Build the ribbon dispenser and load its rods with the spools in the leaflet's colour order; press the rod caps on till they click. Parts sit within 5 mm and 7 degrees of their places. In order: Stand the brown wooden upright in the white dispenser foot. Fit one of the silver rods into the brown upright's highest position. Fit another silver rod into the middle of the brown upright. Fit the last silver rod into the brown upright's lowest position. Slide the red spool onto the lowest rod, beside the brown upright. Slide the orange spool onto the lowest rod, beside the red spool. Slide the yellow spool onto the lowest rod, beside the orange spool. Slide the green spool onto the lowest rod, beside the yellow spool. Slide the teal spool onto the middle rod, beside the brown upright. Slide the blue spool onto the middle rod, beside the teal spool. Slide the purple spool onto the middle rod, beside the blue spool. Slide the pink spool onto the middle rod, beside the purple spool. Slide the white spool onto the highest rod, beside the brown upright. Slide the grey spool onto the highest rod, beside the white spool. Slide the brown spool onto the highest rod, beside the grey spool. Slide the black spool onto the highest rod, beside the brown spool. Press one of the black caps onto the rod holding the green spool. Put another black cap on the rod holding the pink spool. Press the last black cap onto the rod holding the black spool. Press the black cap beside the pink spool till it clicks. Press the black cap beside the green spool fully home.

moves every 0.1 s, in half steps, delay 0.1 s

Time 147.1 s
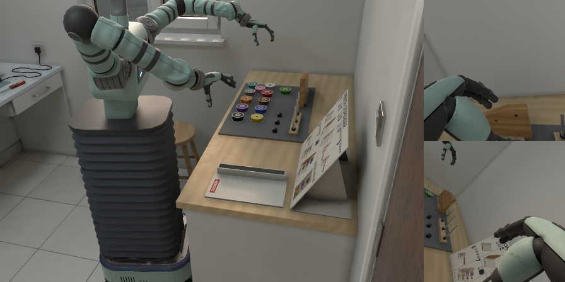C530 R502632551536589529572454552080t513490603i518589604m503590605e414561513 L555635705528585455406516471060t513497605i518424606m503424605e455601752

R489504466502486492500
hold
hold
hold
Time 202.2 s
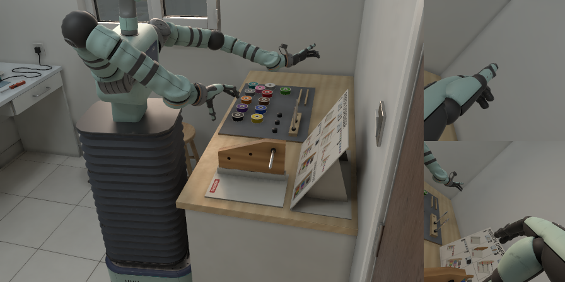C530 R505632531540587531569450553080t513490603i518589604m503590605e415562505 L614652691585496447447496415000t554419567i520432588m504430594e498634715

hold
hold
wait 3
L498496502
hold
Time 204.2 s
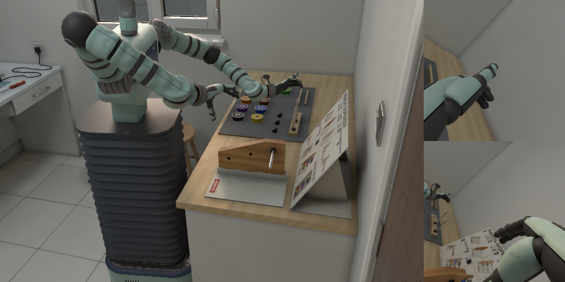C530 R505632531540587531569450553080t513490603i518589604m503590605e415562505 L591677665587497450450494414000t554419567i520432588m504430594e493650711

L452546444e493534464
L458538453e495528468
L467530465
L483516481
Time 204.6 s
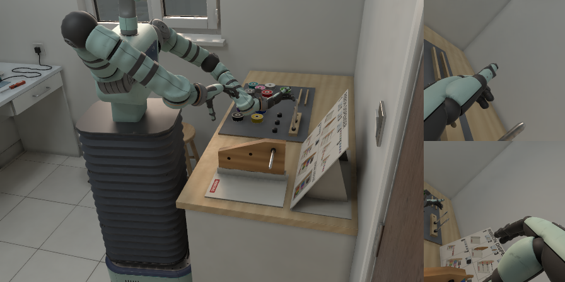C530 R505632531540587531569450553080t513490603i518589604m503590605e415562505 L580688652587497450450495414000t554419567i520432588m504430594e491657704

L494502494
hold
hold
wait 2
L510496490
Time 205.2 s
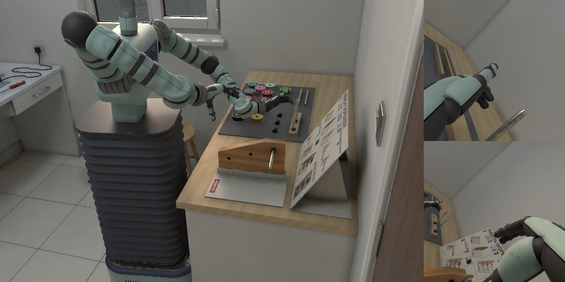C530 R505632531540587531569450553080t513490603i518589604m503590605e415562505 L579690650587497450450494414000t554419567i520432588m504430594e490659702

L525496479
L529496473
L529496473
L529496475
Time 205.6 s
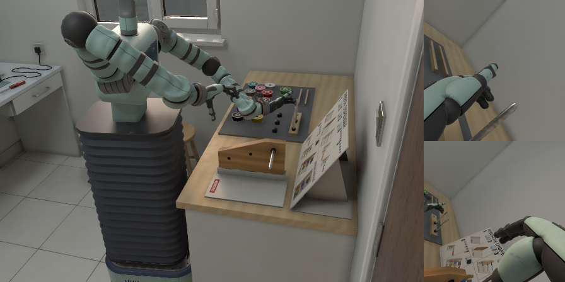C530 R505632531540587531569450553080t513490603i518589604m503590605e415562505 L584690646586496450450495414000t554419567i520432588m504430594e493660697

L529496477502500500500
L527494477
L523496479
L512496488
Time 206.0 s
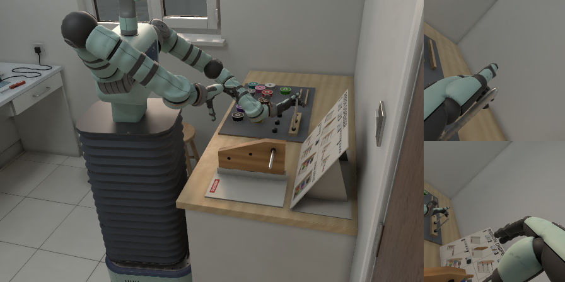C530 R505632531540587531569450553080t513490603i518589604m503590605e415562505 L590690641586497450450495414000t554419567i520432588m504430594e495659687

L502496496500500500500
L498496502
hold
hold
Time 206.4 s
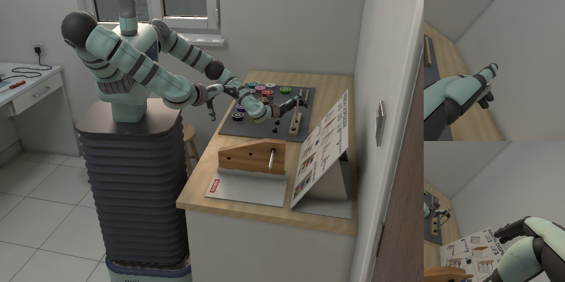C530 R505632531540587531569450553080t513490603i518589604m503590605e415562505 L592690639586497450450496414000t554419567i520432588m504430594e496659684

hold
hold
L500498502
hold
hold
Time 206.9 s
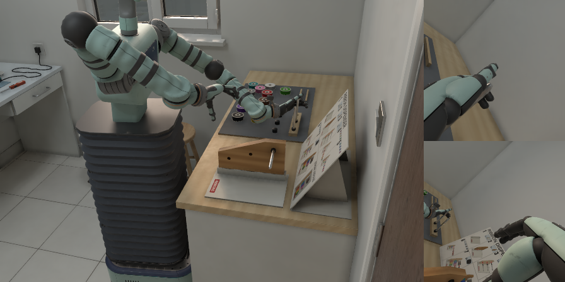C530 R505632531540587531569450553080t513490603i518589604m503590605e415562505 L593690639586497450450496414000t554419567i520432588m504430594e496659684

hold
Li499511494m500512493
hold
Li500510494m500511493
Li500509493m500510492
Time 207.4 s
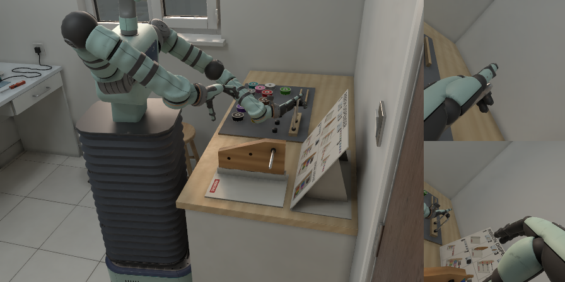C530 R505632531540587531569450553080t513490603i518589604m503590605e415562505 L593690639586497450450496414000t554419567i519442583m504440587e496659684

Li500508492m500509491
Li500507492m500508491
Li500505491m500506491
Li500505491m500505490
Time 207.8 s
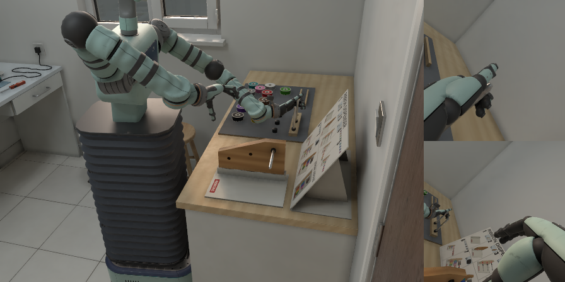C530 R505632531540587531569450553080t513490603i518589604m503590605e415562505 L593690639586497450450495414000t554419567i519451574m504450577e496659684

Li500505491m500505490
Li500505491m500505490
Li500504491m500505490
Li500500499m501500500
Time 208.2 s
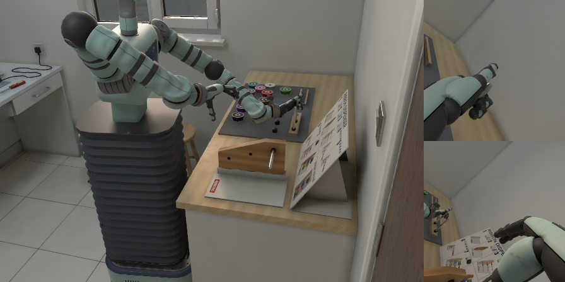C530 R505632531540587531569450553080t513490603i518589604m503590605e415562505 L593690639586497450450495414000t554419567i519457562m504457564e496659684

Li500500499m500500499
Li500500498m500500498
Li500500497m499500497
Li500500497m500500496
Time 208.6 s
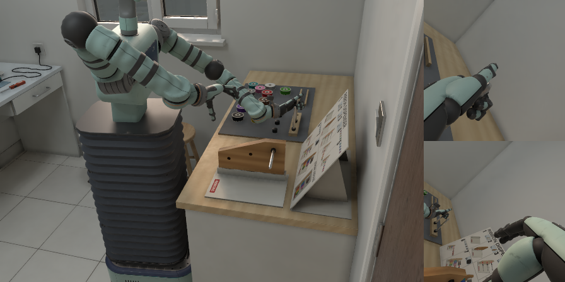C530 R505632531540587531569450553080t513490603i518589604m503590605e415562505 L593690639586497450450495414000t554419567i519458560m504458561e496659684

Li500500497m500500497
Li500500496m500500496
Li500500496m500500496
Li500500496m500500496
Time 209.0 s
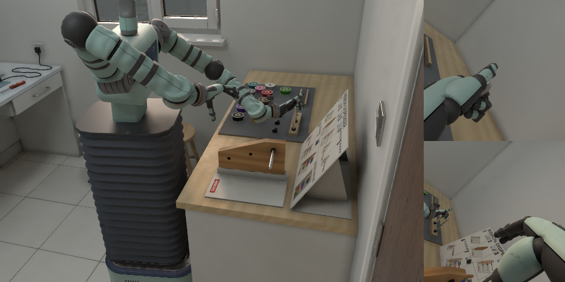C530 R505632531540587531569450553080t513490603i518589604m503590605e415562505 L593690639586497450450495414000t554419567i519458556m504458557e496659684

L500496504498500498500t498499500i500500497m500499496
L502494504496500496500i500499497m500499496
L504492504496500496500i501499497
L504490504496500496500t498499500i501499497m500499496
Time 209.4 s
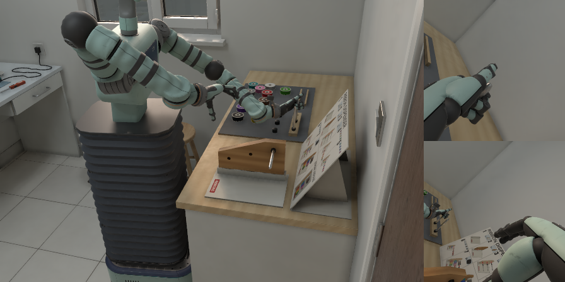C530 R505632531540587531569450553080t513490603i518589604m503590605e415562505 L593689639586494450450495414000t553419567i519458552m504458553e496659683

L504490506496500496500
L506492506496500496500i500500498m500499497
L506492506496500496500t499500500m500500498
L504490506496500496500
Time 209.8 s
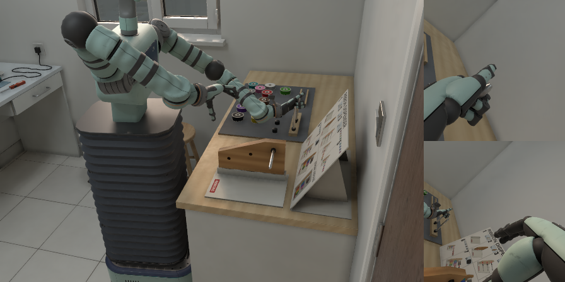C530 R505632531540587531569450553080t513490603i518589604m503590605e415562505 L595688640586490450449494414000t552418567i520459551m504459551e496659682

L504486504t499500500i500499498m500499498
L502480502498500500500t498499500m500499498
L500472502t497499499e510486514
L498462504i500500499m500499500
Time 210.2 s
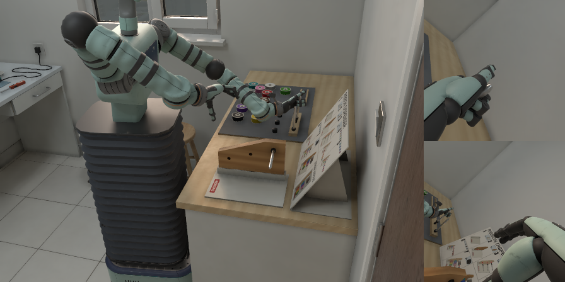C530 R505632531540586531569450553080t513490603i518589604m503590605e415562505 L596685640586488450449493414000t550417566i519460550m504461550e497658682

L494456496506498502500
L487454482516498505500t498499500
L479458471524498505500t498499500
L475464463530498507500
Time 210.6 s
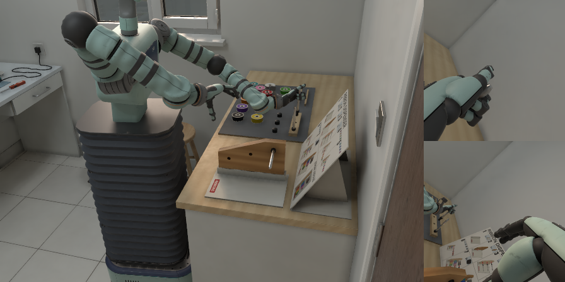C530 R505632531540587531569450553080t513490603i518589604m503590605e415562505 L595677638587493451450497413000t548417566i519460550m504460550e499654687

L473468459532498509500
L473470457532498509500e514480490
L473470457534498509500i500499499m500499498e514476486
L473472459534498509500m500500499e513480482
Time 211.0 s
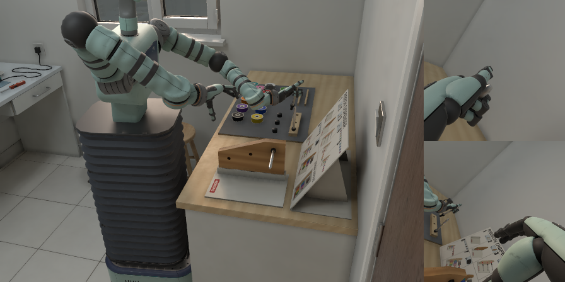C530 R505632531540587531569450553080t513490603i518589604m503590605e415562505 L589671629588510453452514414000t546416566i519460550m504460551e501651687

L473472459534498509500i500499500e513480480
L473470459534498509500i500499498m500499498e515478476
L473470459534498509500
L473470459534498509500
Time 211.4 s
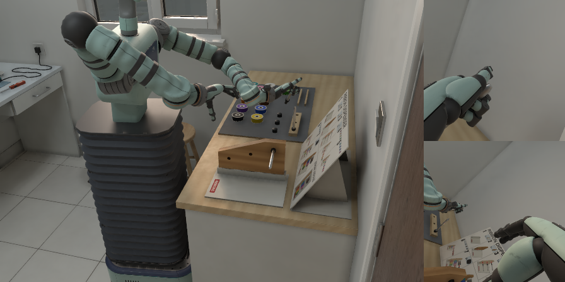C530 R505632531540587531569450553080t513490603i518589604m503590605e415562505 L583665619587530460451535420000t546416566i519460549m504461549e504646683

L473472459534498509500m500499498
L475470457534498509500i500499498
L473470457534498509500m500499498
L473470457534498509500e512464454
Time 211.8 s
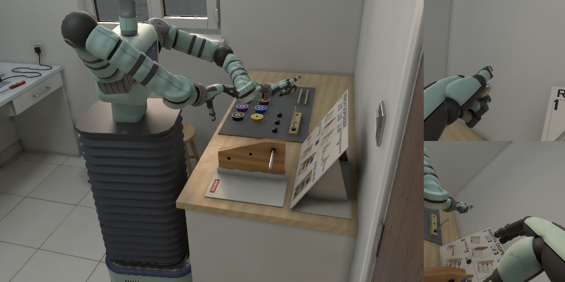C530 R505632531540587531569450553080t513490603i518589604m503590605e415562505 L578660609585545472450551430000t546416566i519461548m504461548e507641676

L475472461530498509500m500499498e510464454
L479476467524498509500i500499500m500499500
L485484479516498505500
L492490494i500499499m500499498
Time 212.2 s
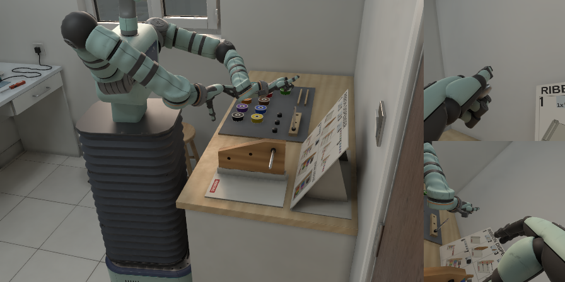C530 R505632531540586531569450553080t513490603i518589604m503590605e415562505 L573656601582555483447561441000t546416566i519461548m504462548e509634667

hold
hold
L498498502m500499498
Lm500499498 B500499497
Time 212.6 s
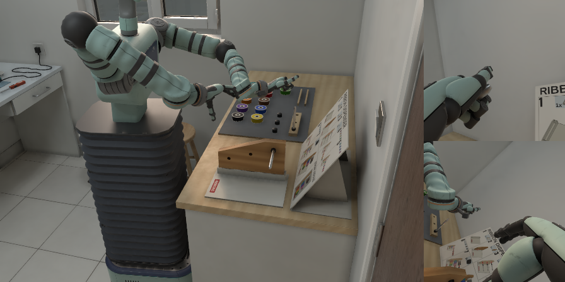C530 R505632531540587531569450553080t513490603i518589604m503590605e415562505 L573655601582555485447562442000t546416566i519461547m504462546e509633666

B498495486
Lm500499498 B496490472
B495486458
B493482446
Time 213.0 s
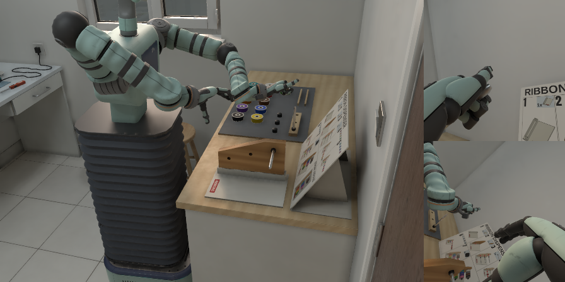C530 R498632524541587528572450548080t513490603i518589604m503590605e409562503 L570656589581555479444562445000t546416566i519461547m504462545e510633659

B491478438
Li500499500m500499500 B490477432
B490476429
B490476431
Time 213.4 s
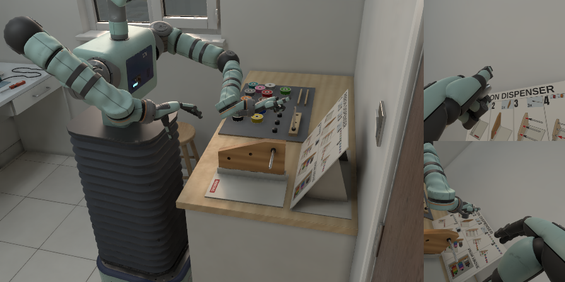C530 R472633500546586520580450533080t513490603i518589604m503590605e382562498 L555655550575555464434562457000t546416566i519461547m504463545e510633633

B491478435
Li501498499m500498499 B492481443
B494484454
B496489467
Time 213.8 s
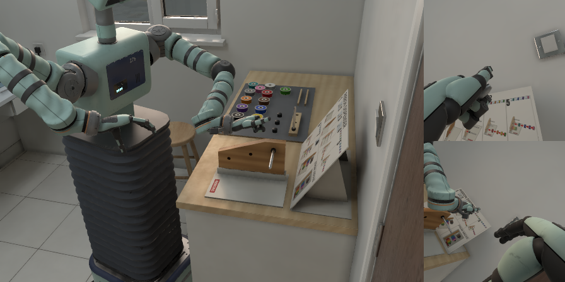C530 R443632483549586511585450518080t513490603i518589604m503590605e354562498 L534655517567555451427562470000t546416566i519461548m504462545e506633605

B498494481
hold
hold
hold
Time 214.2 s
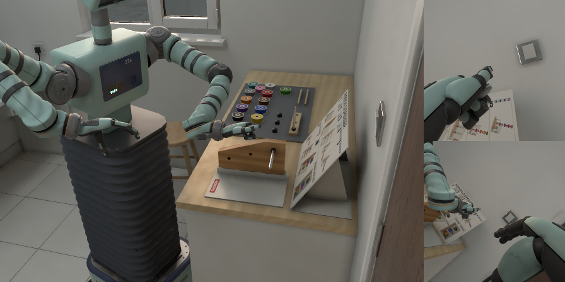C530 R435632480550586508585450514080t513490603i518589604m503590605e344562499 L528655509565555448426562474000t546416566i520461548m504462545e503633596

hold
hold
hold
hold
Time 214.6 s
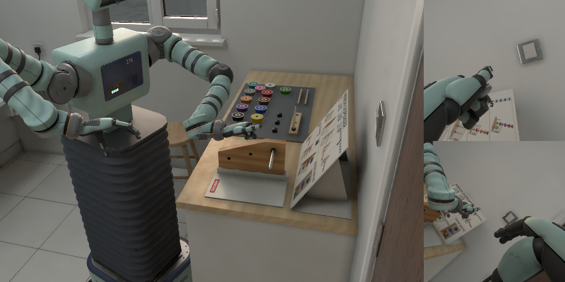C530 R436632480550586508585450514080t513490603i518589604m503590605e344562499 L528655509565555448426562474000t546416566i520461548m504462545e503633596

hold
L502522512510500500500
L501550518520498501500
L501568522526498501500
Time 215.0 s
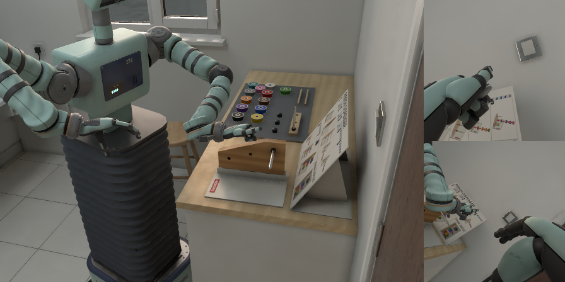C530 R436632480549587508585450514080t513490603i518589604m503590605e344562499 L529659510565558451426563477000t546416566i520461548m504462545e503634597

L503576526532498501500e492526504
L503582528534498501500e490526502
L503582528532498501500i500499499m500499499e486530502
L503582528532498503500e482532499
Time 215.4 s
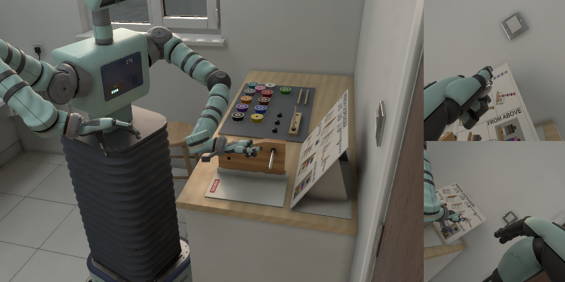C530 R436632480550586508585450514080t513490603i518589604m503590605e345562500 L529675515565567465426566489000t546416566i520461548m504462545e501640597

L503580526534498503500e478532497
L503580526534498501500e474534495
L503578526530500501500i500498499m500497499e472536495
L501566522526500503500
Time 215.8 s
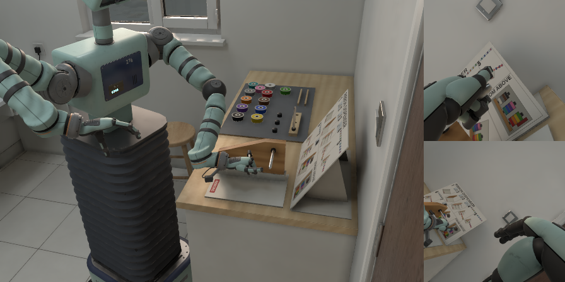C530 R436632480549587508585450514080t513490603i518589604m503590605e345562499 L530695521565574484425566505000t546416566i520461547m504462545e496647597

L501550518520498503500
L500526512510498500500
hold
hold
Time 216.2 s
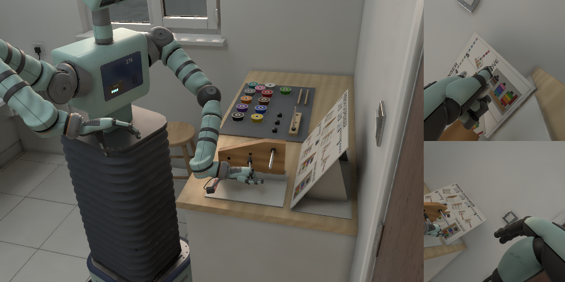C530 R436632480549587508585450514080t513490603i518589604m503590605e344562499 L531706525564576496425564514000t546416566i520461547m504462545e491652596

hold
L503496518504504502500
L509498532506508502500
L509498528
L509498518
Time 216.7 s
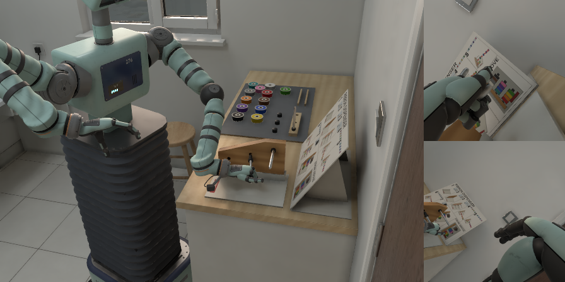C530 R436632480550586508585450514080t513490603i518589604m503590605e344562499 L532706528564577496425563518000t546416566i520461547m504462545e495652600

L510500508
L508502502
L502502502t499500500i500499499m500499499
L496502504498502502500
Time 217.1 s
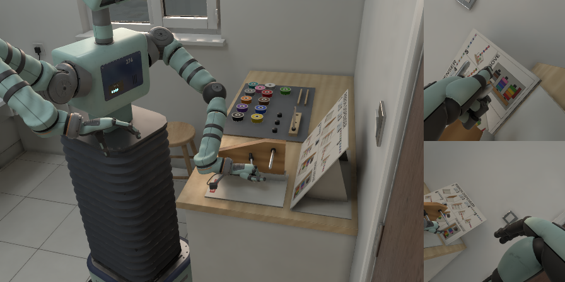C530 R436632480550586508585450514080t513490603i518589604m503590605e344562499 L534707530563577496425563519000t546416566i520461547m504462545e496652602

L496498504496506502500
L496492502494506502500
L494492502494504502500
L494492502494506502500
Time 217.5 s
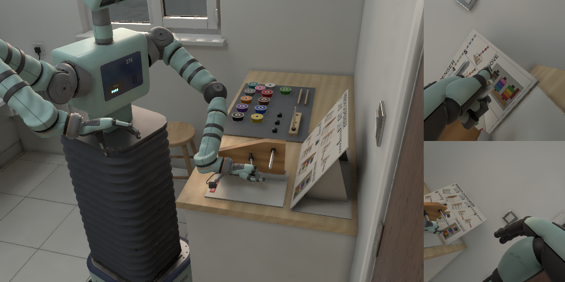C530 R436632480549587508585450514080t513490603i518589604m503590605e344562499 L533707530562578492424563519000t545416565i519461547m504463545e497652603

L494492502494506502500
L494492502494506502500e510494504
L496492502494506500500
L496492502494506500500
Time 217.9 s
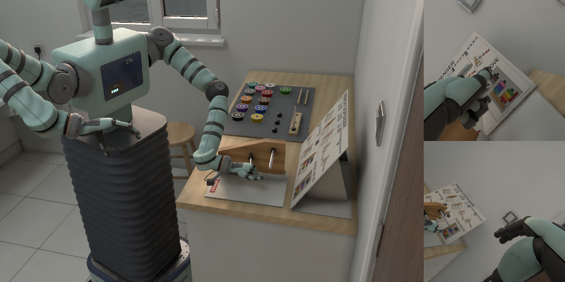C530 R436632480550586508585450514080t513490603i518589604m503590605e345562499 L532706529561578486424562520000t545416565i519461547m504463545e499652605

L494490502494506502500
L494490504494504502500
L494492502494504502500
L496492502496506502500
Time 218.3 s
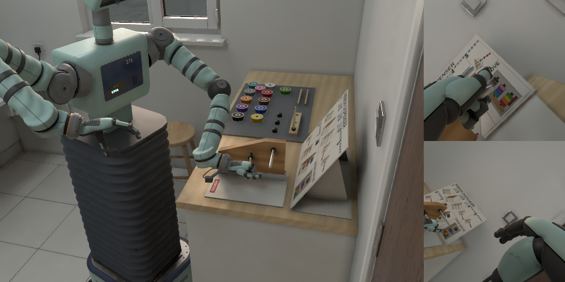C530 R436632480549586508585450514080t513490603i518589604m503590605e345562500 L530705529560578480425563520000t545416565i519461547m504463545e501651607

L494492504496506502500
L494492504494506502500
L494490504494506502500
L494490506494506502500
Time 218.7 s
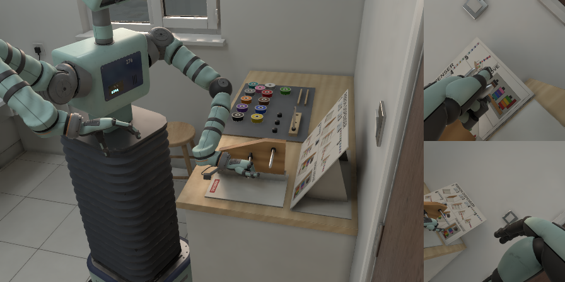C530 R436632480550586508585450514080t513490603i518589604m503590605e345562499 L529704529558578475425563521000t545416565i519461547m504463545e502651610

L494492506494506502500
L494492506494506502500
L494490506494506502500
L496490508494504502500
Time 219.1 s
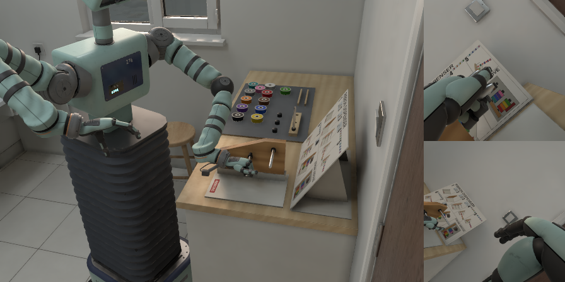C530 R436632480550586508585450514080t513490603i518589604m503590605e345562499 L528702529556577469425562522000t545416565i519461547m504463545e504650612

L499492516
L501494522
L503496518
hold
